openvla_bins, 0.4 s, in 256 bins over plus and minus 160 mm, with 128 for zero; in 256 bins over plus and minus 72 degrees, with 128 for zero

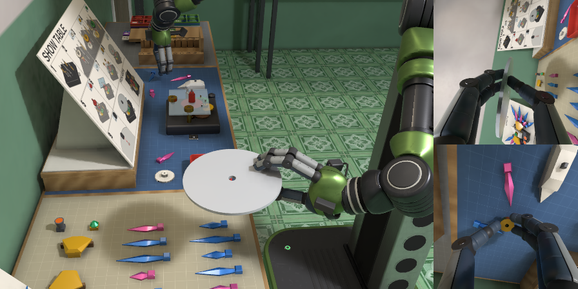R -175 -244 1406, -1 83 56, 43 51 -75, 14, tips 0 -16 144, 12 15 146, -12 15 146. L 80 38 751, -91 -36 20, -18 78 60, 0, tips 0 9 144, 12 -7 146, -12 -6 145. Base. Camera 625, 2 -83 -56

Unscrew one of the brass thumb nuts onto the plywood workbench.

128 140 137 128 129 129 1 128 113 135 128 141 133 128 139 132 128 128 128 128 128 128 0 128 128 128 128 128 128 128 128 128 128 128 128
